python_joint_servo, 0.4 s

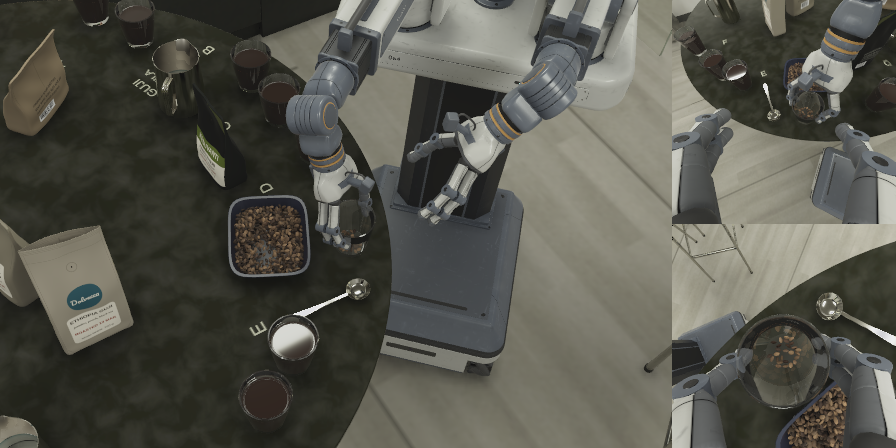R joints 9 91 48 22 -87 11, 545 -157 68, 13 35 -93, 94 -35 0, 67, tips 0 -44 145, 12 39 147, -12 40 147. L joints -9 106 30 34 -80 29, 553 -49 232, 31 -61 -73, -93 -35 -11, 116, tips 0 67 146, 12 -66 147, -12 -66 147. Torso joints 715. Camera 1418 -26 1297, -57 -11 -81, -24 97 4
right.servo_j([0.157, 1.593, 0.048, 0.379, -1.515, 0.192])
right.gripper.move(0.067)
right.move_thumb(0.000, -0.044, 0.145)
right.move_index(0.012, 0.039, 0.147)
right.move_middle(-0.012, 0.040, 0.147)
left.servo_j([-0.163, 1.857, 0.030, 0.593, -1.389, 0.509])
left.gripper.move(0.116)
left.move_thumb(0.000, 0.067, 0.146)
left.move_index(0.012, -0.066, 0.147)
left.move_middle(-0.012, -0.066, 0.147)
torso.move(0.715)

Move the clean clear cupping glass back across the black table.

right.servo_j([0.233, 1.675, 0.067, 0.415, -1.580, 0.228])
right.gripper.move(0.051)
right.move_thumb(0.000, -0.029, 0.144)
right.move_index(0.012, 0.025, 0.145)
right.move_middle(-0.012, 0.025, 0.145)
